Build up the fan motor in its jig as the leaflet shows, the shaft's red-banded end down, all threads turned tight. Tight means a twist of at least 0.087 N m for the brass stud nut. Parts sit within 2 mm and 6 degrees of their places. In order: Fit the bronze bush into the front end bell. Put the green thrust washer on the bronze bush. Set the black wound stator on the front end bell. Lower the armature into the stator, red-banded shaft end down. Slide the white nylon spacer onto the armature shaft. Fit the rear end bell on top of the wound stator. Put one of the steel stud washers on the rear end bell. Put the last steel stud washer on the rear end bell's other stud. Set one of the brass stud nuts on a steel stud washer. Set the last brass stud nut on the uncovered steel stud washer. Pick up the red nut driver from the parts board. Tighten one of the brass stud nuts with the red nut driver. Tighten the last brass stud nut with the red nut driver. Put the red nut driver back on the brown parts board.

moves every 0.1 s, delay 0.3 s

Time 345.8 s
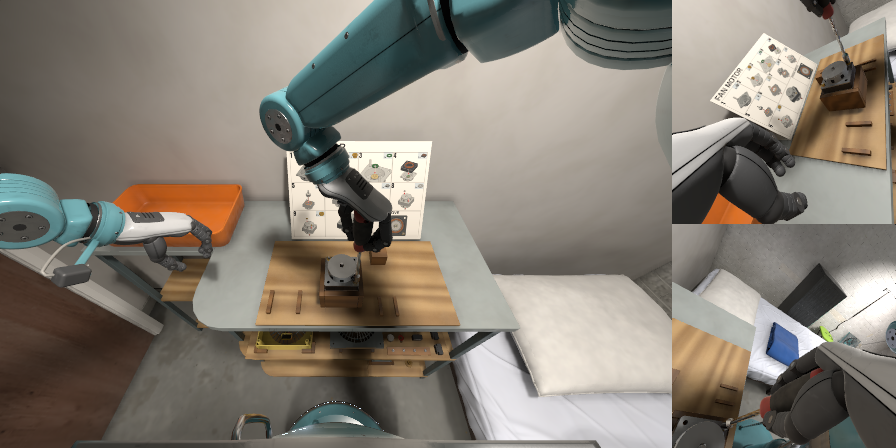C546 R513578316497600497590501455018t516529624i524562625m507562624e537494288 L430593319500600500433500426031t515476624i524430625m506430625e364538250 E500547

R499499502501443501500
R499499501501444501500
R499499500501444500500
R499500500500443500500
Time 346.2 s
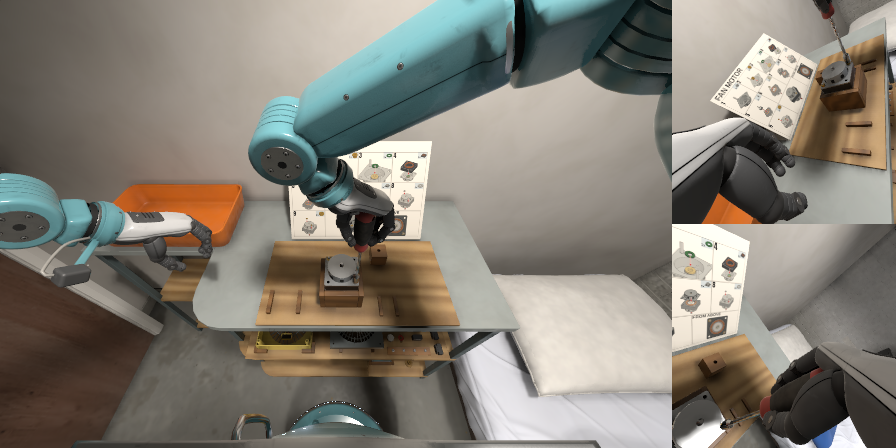C546 R513578316500600495595502532018t516529624i524562625m507562624e549498293 L430593319500600500433500426031t515476624i524430625m506430625e364538250 E500547

R500500501500443500500
R500500500500444500500e552505496
R500499500500444500500
R500500500500444500500e555514491
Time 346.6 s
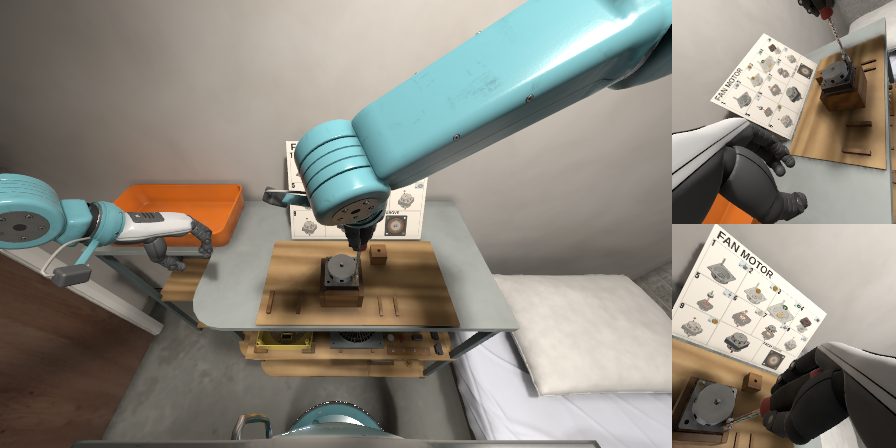C546 R513578316503600497540502592018t516529624i524562625m507562624e564496293 L430594320500600500433500426031t515476624i524430625m506430625e364538250 E500547

R501500500500447500500
R500500500500450500500e539515490
R500500500499455500500
R500500500499460500500
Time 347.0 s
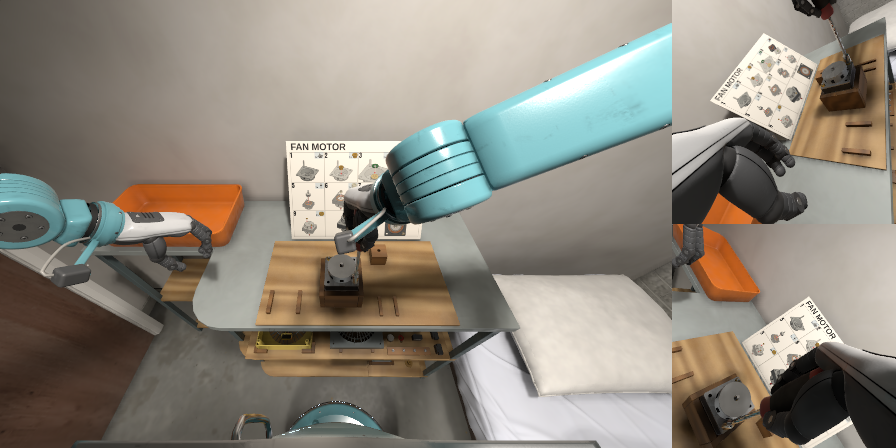C546 R513578316505600500461502592018t516529624i524562625m507562624e586500289 L430593319500600500433500426031t515476624i524430625m506430625e364538250 E500547

R500500501500462501500
R499499501501462501500e514532507
R500499500501461500500e511547513
R501500500500459500500e504555516
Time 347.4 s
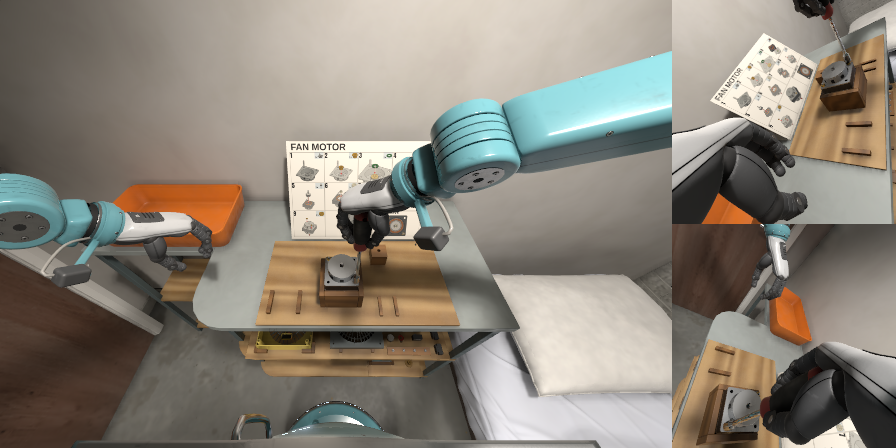C546 R513578316504600502414502551018t516529624i524562625m506562624e598506286 L430593320500600500433500426031t515476624i524430625m506430625e364538250 E500547

R501501500500454500500e491552519
R500500500500448500500
R500500499500446500500
R499500499501449500500
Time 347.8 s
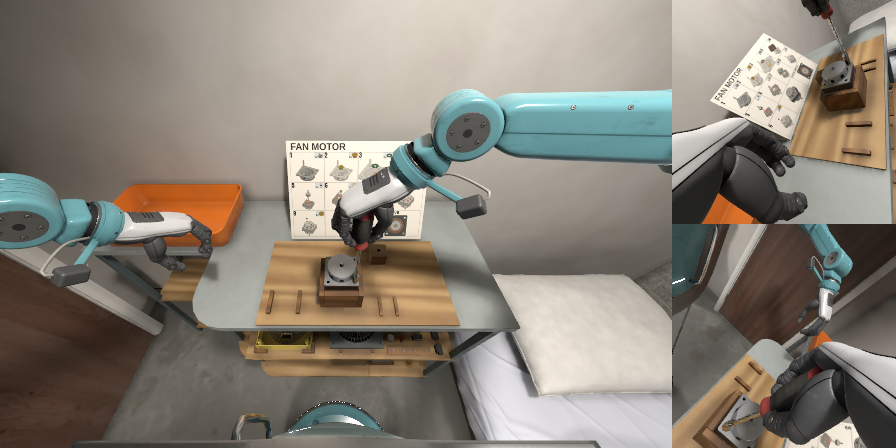C546 R513577316501600504400501496018t516529624i524562625m507562624e603523290 L430593319500600500433500426031t515476624i524430625m506430625e364538250 E500547

R499500499501464500500e471502513
hold
hold
hold
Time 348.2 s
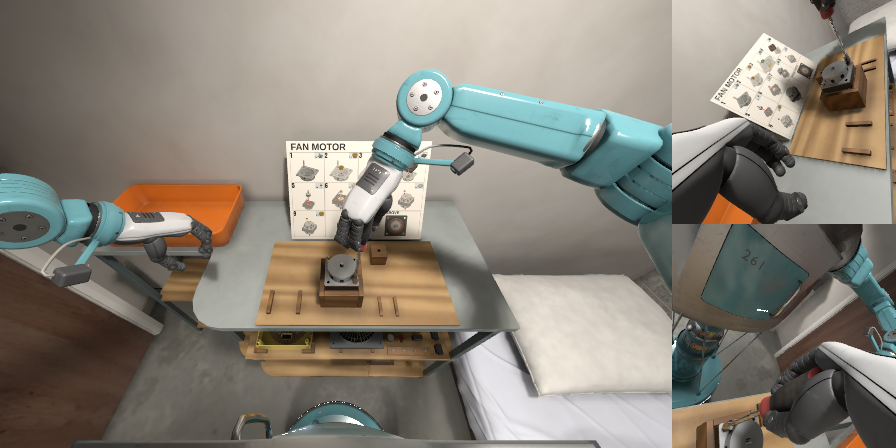C546 R513578316497600504428500430018t516529624i524562625m507562624e592535299 L430594319500600499433500426031t515476624i524430625m506430625e364538250 E500547

R500500501500500500500
R500502501
R501504501t500514496
R501504501500515499500
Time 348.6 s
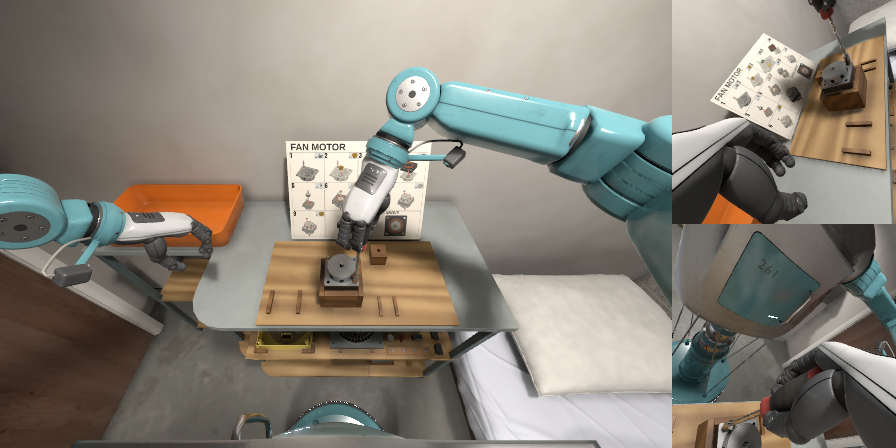C546 R513578316497600504433501425018t516529624i524562625m507562624e588535300 L430594320500600500433500426031t515476624i524430625m506430625e364538250 E500547

R501504501500537499500
R501504501501550499500
R502503501500554500500
R501502501500554500500
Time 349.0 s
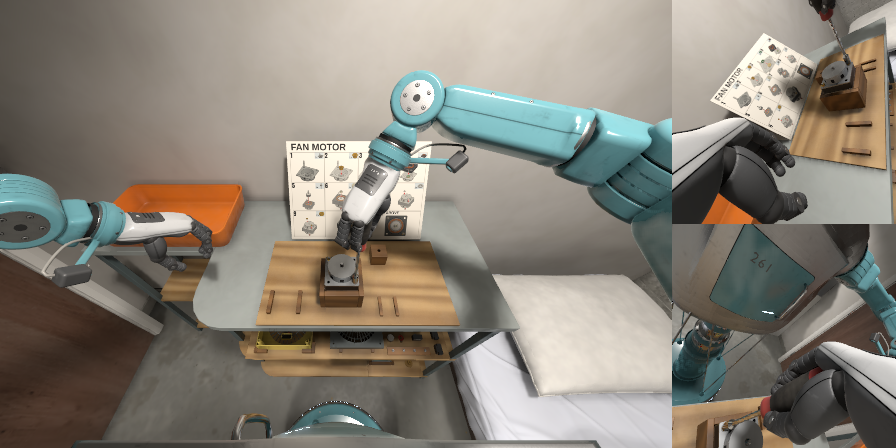C546 R513578316498600504423501436018t515529624i523562625m506562624e590535300 L430594320500600500433500426031t515476624i524430625m506430625e364538250 E500547

R500502500500554500500
R500502499500554500500
R501502499500554500500
R500503499500554500500
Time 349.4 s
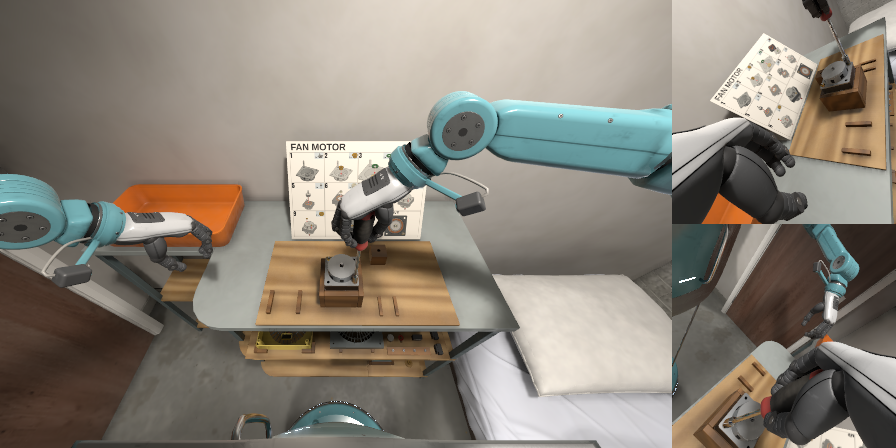C546 R513578317502600504400502507018t515529624i523562625m506562624e602530292 L430594320500600500433500426031t515476624i524430625m506430625e364538250 E500547

R500503500500555500500
R500502500500555500500
R500502500500554500500
R500503500500554500500
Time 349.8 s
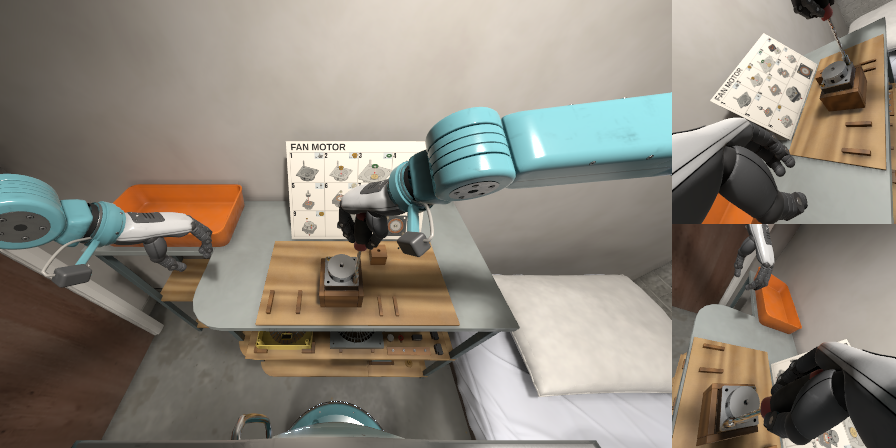C546 R513578317505600501434502575018t515529624i523562625m506562624e601521291 L430594320500600500433500426031t515476624i524430625m506430625e364538250 E500547

R500503500500555500500
R500502499500554499500
R500502499500554499500t503514496
R500503499500554499500
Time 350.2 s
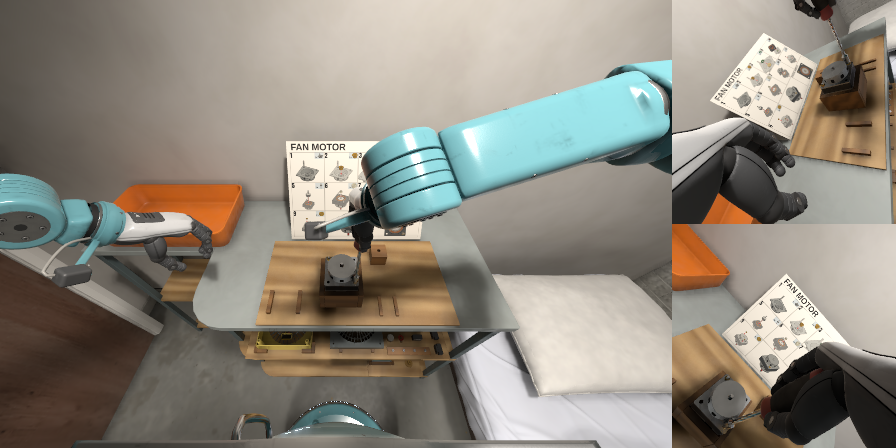C546 R513578317503600498506502600018t514529624i523562625m506562624e585517298 L430594320500600500433500426031t515476624i524430625m506430625e364538250 E500547

R500502499500554499500
R500502499500554499500
R500503500500554499500
R500503498499553499500
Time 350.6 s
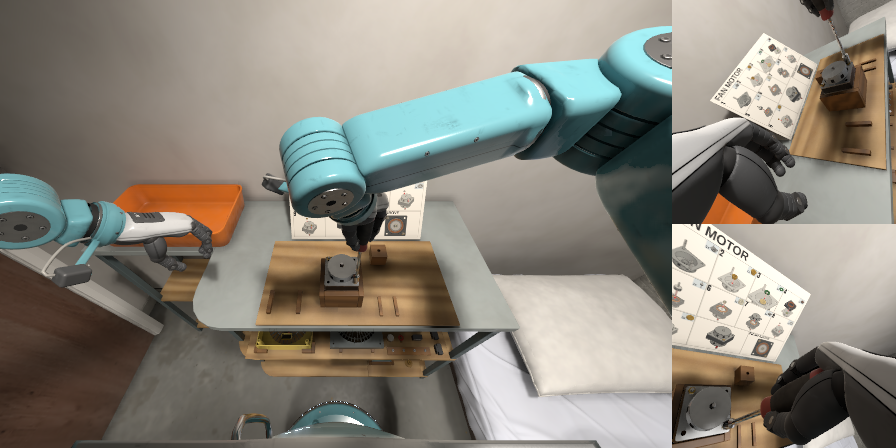C546 R513578317501600496574502567018t515529624i523562625m506562624e566519303 L430594320500600500433500426031t515476624i524430625m506430625e364538250 E500547

R501503498499554499500
R500502500501555499500
R499500504502543500500
R500500504502521501500
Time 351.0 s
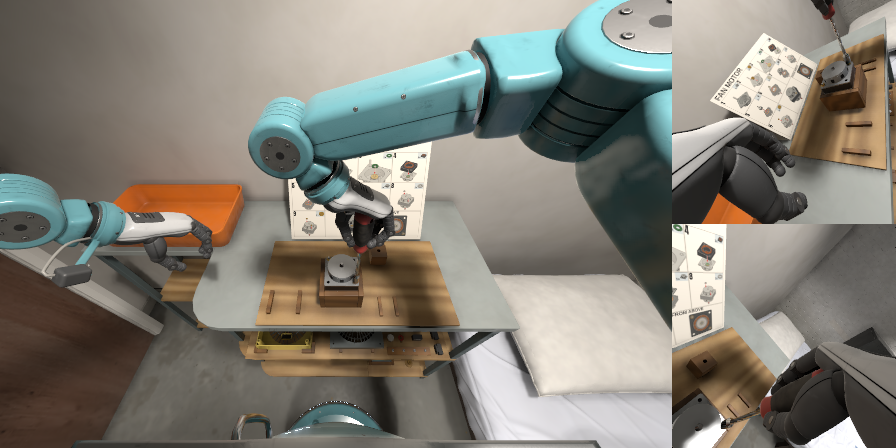C546 R513579315499600494600501497018t515529624i523562625m507562623e555514302 L430594320500600500433500426031t515476624i524430625m506430625e364538250 E500547

hold
R500501500
R499499500
R500499500
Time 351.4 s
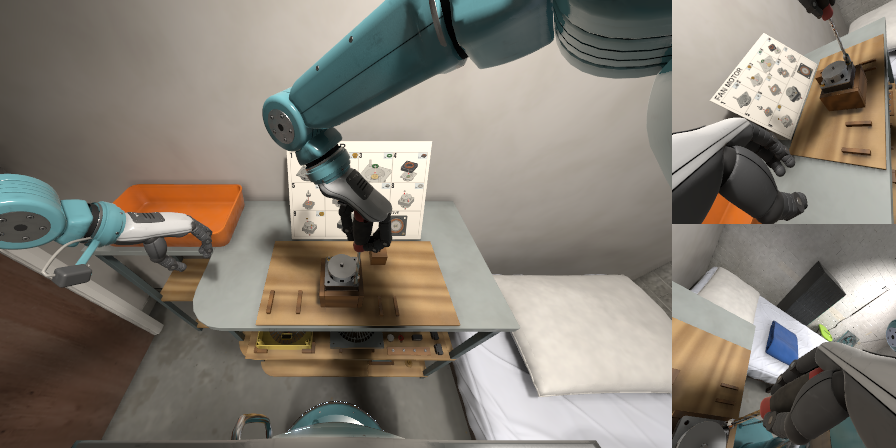C546 R513578316496600497587502451018t515529624i523561625m506562624e538496289 L430594319500600499433500426031t515476624i524430625m506430625e364538250 E500547

R501498500
R501498500500486500500e504497499
R501499500500463500500e516499505
R500500499500448500500e529505513
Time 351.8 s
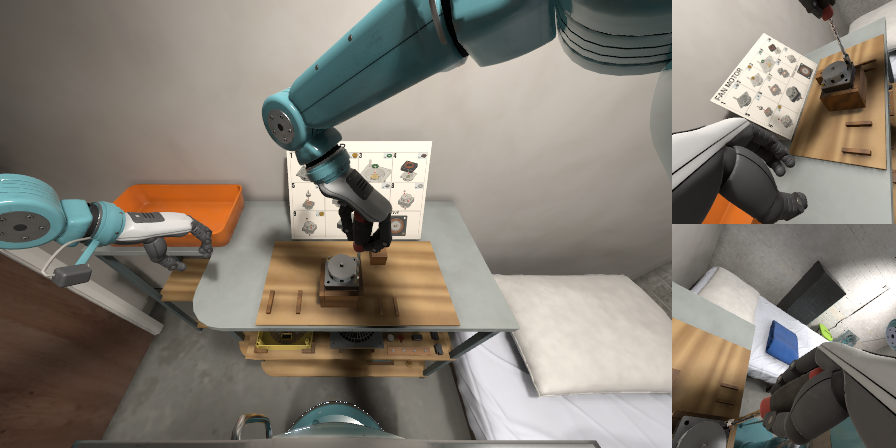C546 R513578316497600497587502451018t516529624i523562625m507562624e538495289 L430594320500600500433500426031t515476624i524430625m506430625e364538250 E500547

R500500500500444500500e537513519
R500499502500443500500e536510514
R500499502501443501500
R499499501501444500500
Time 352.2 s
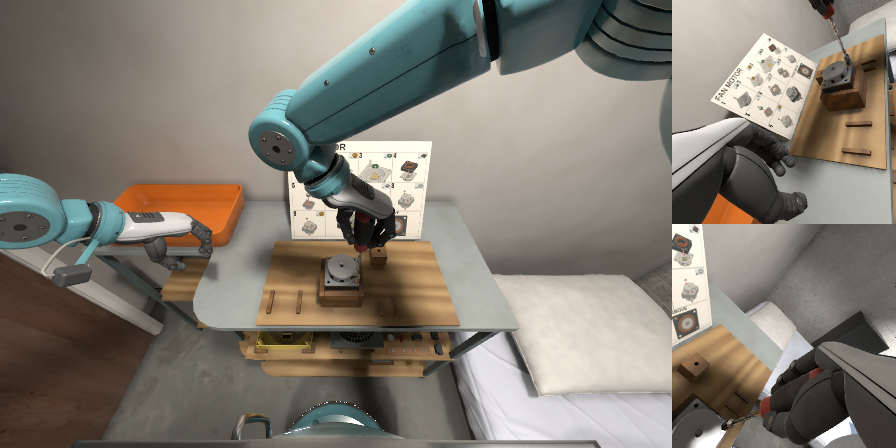C546 R513578316499600495600502503018t516529624i523562625m507562624e544496291 L430594320500600500433500426031t515476624i524430625m506430625e364538250 E500547

R499499501500444500500
R500500501500443500500e543497496
R500500501500443500500
R500500500500444500500e554507494
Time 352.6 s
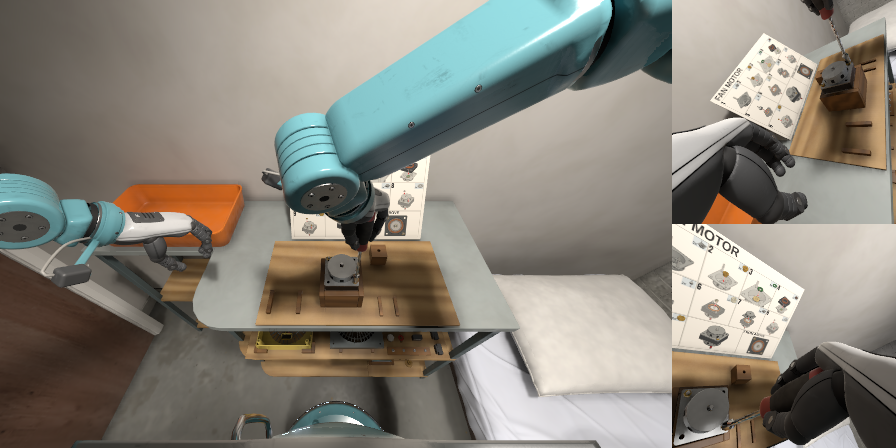C546 R513578316502600496565501576018t516529624i523562625m507562624e558497293 L430593320500600500433500426031t515476624i524430625m506430625e364538250 E500547

R500500500500444500500
R500500500500446500500e551515490
R500500501500449500500
R500500501499453500500
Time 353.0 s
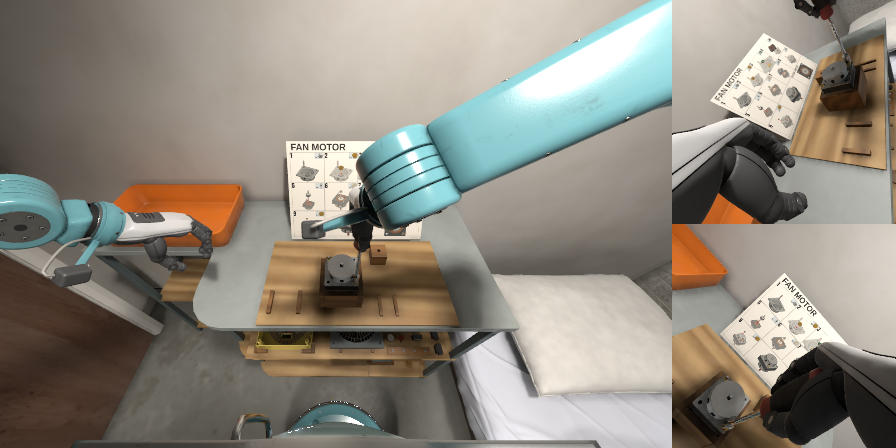C546 R513578317504600499488502599018t516529624i523562625m507562624e578498291 L430594320500600500433500426031t515476624i524430625m506430625e364538250 E500547

R500500501499458500500e522511494
R500499501500462501500
R499499501501463501500e514527505
R499500500501461500500e513544512
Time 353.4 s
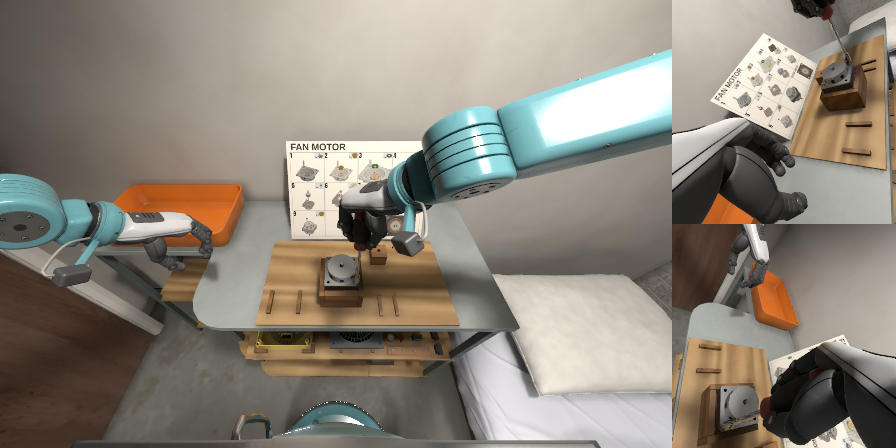C546 R513578316505600501425503566018t516529624i523562625m507562624e596504287 L430594320500600500433500426031t515476624i524430625m506430625e364538250 E500547

R500501500500459500500e506554517
R501500500500456500500e496555518
R501500500500450500500
R500500499500446500500
